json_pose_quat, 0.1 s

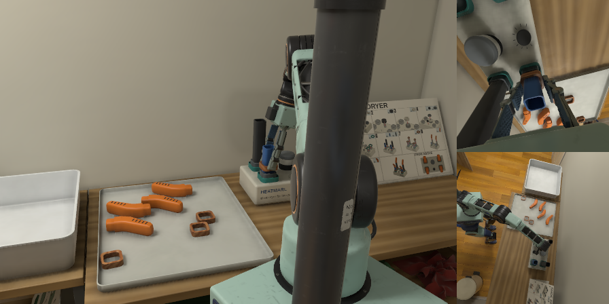R 575 -346 140, 7 25 -97, -95 31 1, 49. Base. Camera -317 415 608, 77 -52 -35, -56 -83 1
{"arm": {"position": [0.575, -0.346, 0.140], "rotation": [0.103, -0.582, 0.802, 0.081], "gripper": 0.049}, "base": [0.000, 0.000, 0.000]}

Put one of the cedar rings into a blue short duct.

{"arm": {"position": [0.576, -0.346, 0.129], "rotation": [0.103, -0.583, 0.802, 0.079], "gripper": 0.040}}
